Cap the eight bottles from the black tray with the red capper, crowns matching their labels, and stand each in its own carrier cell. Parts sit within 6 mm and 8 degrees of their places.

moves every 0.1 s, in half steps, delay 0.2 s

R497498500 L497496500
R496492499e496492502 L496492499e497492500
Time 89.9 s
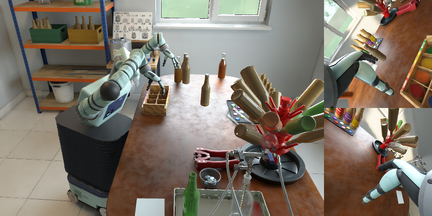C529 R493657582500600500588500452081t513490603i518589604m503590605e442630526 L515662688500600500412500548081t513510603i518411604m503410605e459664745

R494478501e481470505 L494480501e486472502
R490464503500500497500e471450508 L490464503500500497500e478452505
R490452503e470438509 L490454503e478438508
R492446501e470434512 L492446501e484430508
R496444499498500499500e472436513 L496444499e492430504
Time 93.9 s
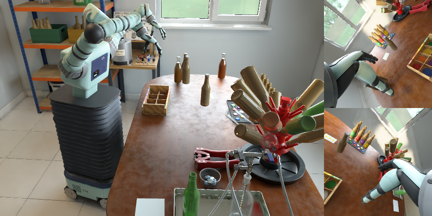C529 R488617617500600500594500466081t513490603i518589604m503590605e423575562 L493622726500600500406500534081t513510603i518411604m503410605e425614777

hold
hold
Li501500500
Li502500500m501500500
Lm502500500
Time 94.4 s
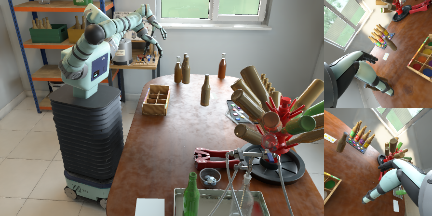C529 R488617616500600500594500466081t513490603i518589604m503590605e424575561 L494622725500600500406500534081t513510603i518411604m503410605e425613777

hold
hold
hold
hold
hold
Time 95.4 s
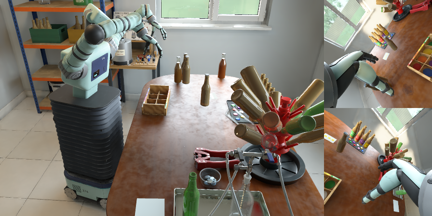C529 R488617616499600500594500466081t513490603i518589604m503590605e424576561 L494623725500600500406500533081t513510603i520411604m505410605e425613777

L509522515496494499500e509536505
L513526513494492501500e515540504
L515532507493494502500e522546502
L520536500493496502500e527546498
L525540491493498502500e535548494
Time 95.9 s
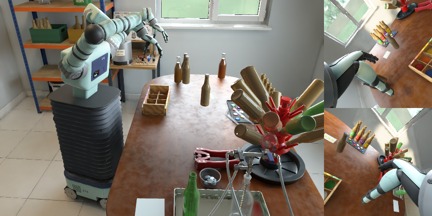C529 R488617616500600500594500466081t513490603i518589604m503590605e423575561 L498629728499600495404500528081t513510603i520411604m505410605e427622779

L527540478493500502500e546552490
Re500500500 L529540467495504503500e552552485
L530538455496506502500e557550479
L532532444497508500500e565544472
L529526434500512500500e565532470
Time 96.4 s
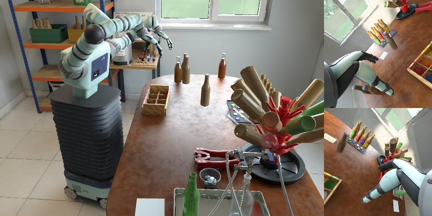C529 R488617616500600500594500466081t513490603i518589604m503590605e423575561 L506641723495599489404499528081t513510603i520411604m505410605e438636777

L527520427501514498500e567526464
L522512423504514498500e567518461
L517506424505514497500e566512458
L514500427505512494500e559506460
L511496435505512494500e551500461
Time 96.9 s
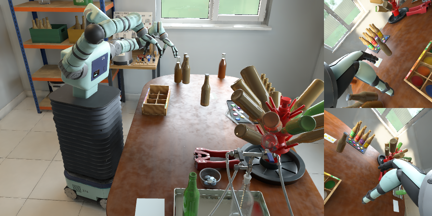C529 R488617616500600500594500466081t513490603i518589604m503590605e423575562 L514648704494600492408498539081t513510603i520411604m505410605e455644768

L508494445508512493500e543496465
L502492456507510495500e535496469
L499492466504506495500e526498477
L500494477502504497500e517498485
L499496489
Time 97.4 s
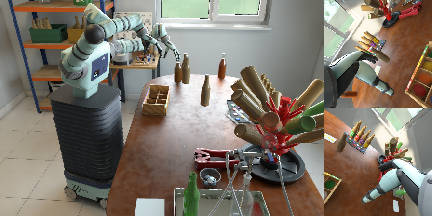C529 R488617616500600500594500466081t513490603i518589604m503590605e423575562 L517648689499600499412499548081t513510603i520411604m505410605e468642758

hold
hold
hold
hold
hold
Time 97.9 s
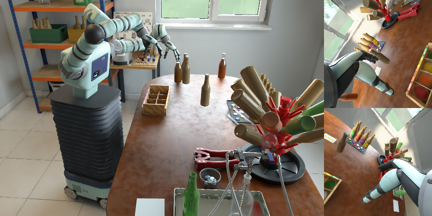C529 R488617616500600500594500466081t513490603i518589604m503590605e423575562 L517648687499600500413499549081t513510603i520411604m505410605e470641756

L496494499
hold
L496494499
hold
hold
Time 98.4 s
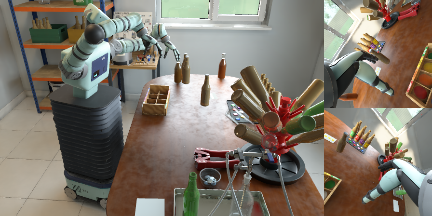C529 R488617616500600500594500466081t513490603i518589604m503590605e423575562 L517647687499600500413499549081t513510603i520411604m505410605e470641756

L496512499500496497500t500497501i500505501m500503500
L493528499498492496500t500493501i500508501m500508500
L490550500499486494500t500489501i500512501m500512500
L490570500498482493500t500487500i500512500m500512500e482554504
L488584499498478493500t500489500i500511500m500512500e478570503
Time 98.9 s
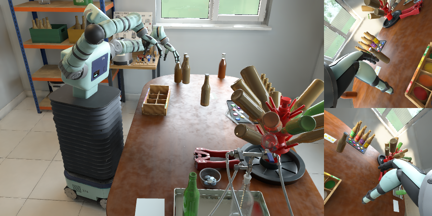C529 R488617616499600500594500466081t513490603i518589604m503590605e423575562 L516652687501600499411502545076t513505605i520418605m505416605e469643757

L487592500499476492500t500489500i500511500m500512500e473572499
L487594500497474490500t500497500i501500500m500502500e468574495
L487592500497474490500t500490499i500503499m500503499e466574491
L490586500499476492500t500499500i500502500m500502500e466570488
L491578498499480492500t500496500i500505500m500505500
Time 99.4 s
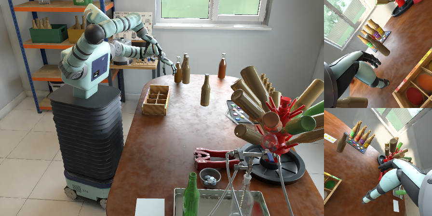C529 R488617616499600500594500466081t513490603i518589604m503590605e423575562 L514677688509600498403510524048t513491605i520431606m505430605e461661758

L494558498499488494500t500498500i500504500m500504500
L497536500500494497500t500489498i500505499m500504499
L497516500t500499500i500501500m500502500
Lt500495500i500503500m500503500
Lt500503501i500499501m500500501
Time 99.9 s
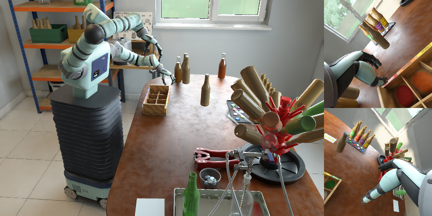C529 R488617616500600500594500466081t513490603i518589604m503590605e423575562 L513694688514599498402514511033t513482604i520437605m505436605e453675756

Li500499500
hold
hold
Lt500501500
hold
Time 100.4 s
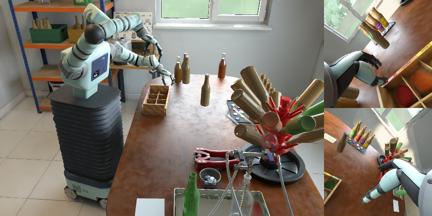C529 R488617616500600500594500466081t513490603i518589604m503590605e423575562 L513694688514599498402514511035t513484605i520437605m505437605e453675756

hold
L501510498
L502524497
L502534497
L501542498502500501500
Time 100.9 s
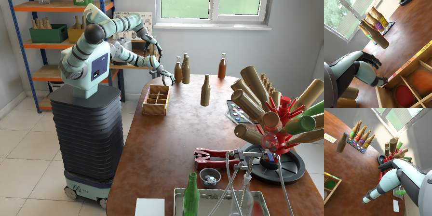C529 R488617616500600500594500466081t513490603i518589604m503590605e423575562 L513696688514599498402514511036t513485605i520436605m505437605e453675756

L498544499
L498542499
L498536499
L498528499
L497514498
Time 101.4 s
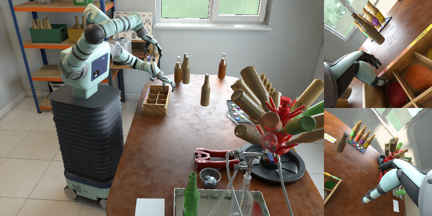C529 R488617616500600500594500466081t513490603i518589604m503590605e423575562 L514709687513599499402513511036t513485605i520436605m505437605e449680755

hold
hold
Lt500497500i500502500m500503500
Lt500495500i500505500m500505500
Lt500495500m500505500
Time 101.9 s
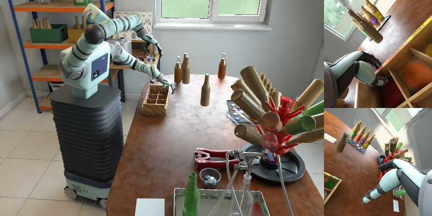C529 R488617616500600500594500466081t513490603i518589604m503590605e423575562 L514712687514599499402514511036t513485605i520436605m505437605e447682754

Lt500495500i500504500m500506500
Lt500496500i500504500m500506500
Lt500496500i500504500m500506500
Lt500496500i500504500m500506500
Lt500496500i500504500m500506500
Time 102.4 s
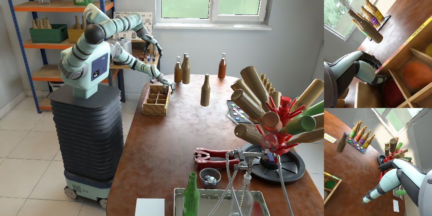C529 R488617616500600500594500466081t513490603i518589604m503590605e423575562 L514712687514599499402514511021t513478605i520443605m505445606e447682754

Lt500495500i500504500m500506500
Lt500495500i500504500m500506500
Lt500495500i500505500
Lt500500499i500505500m500501499
Lt500500499i500505500
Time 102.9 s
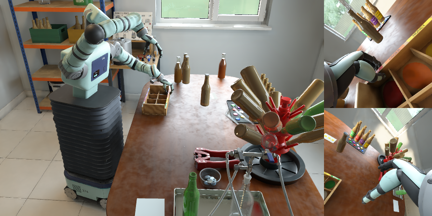C529 R488617616500600500594500466081t513490603i518589604m503590605e423575562 L514712687514599499402514511009t513473605i520449605m505453606e447682754

Li500505500
Lt500492498i499502499m500505498
L497496500t502480494i498507497m499510496
Lt503470487i497512494m499514493
Lt504470485i497514493m499515491
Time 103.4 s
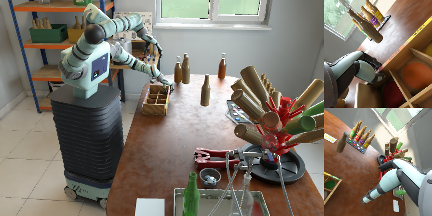C529 R488617616499600500594500466081t513490603i518589604m503590605e423575562 L514712687513599499402514511007t513473604i520454606m505454605e447682754

Lt504470485m500516491
hold
hold
hold
hold
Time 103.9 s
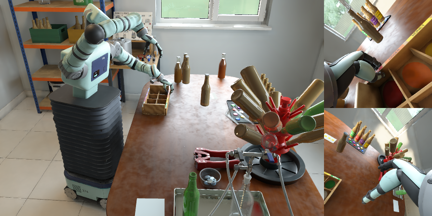C529 R488617616500600500594500466081t513490603i518589604m503590605e423575562 L514712687514599499402514511004t513470604i520454605m506454606e447681755

hold
L506496505
L516496512
L527496521
L536496531
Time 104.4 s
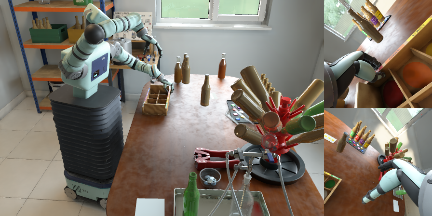C529 R488617616500600500594500466081t513490603i518589604m503590605e423575562 L515712688513599499402514511004t513470604i520454605m506454606e447681755

L544496537
L549496538
L550496540
L549496541
L549496541
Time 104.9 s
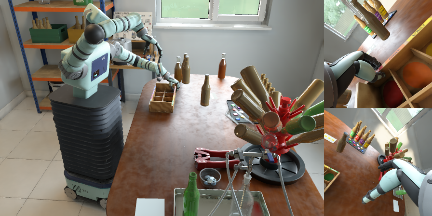C529 R488617616500600500594500466081t513490603i518589604m503590605e423575562 L527712697513599499402513511004t513470604i520454605m506454606e450676757

L550496540
L550496540
L549496541
L549496541
L549496541
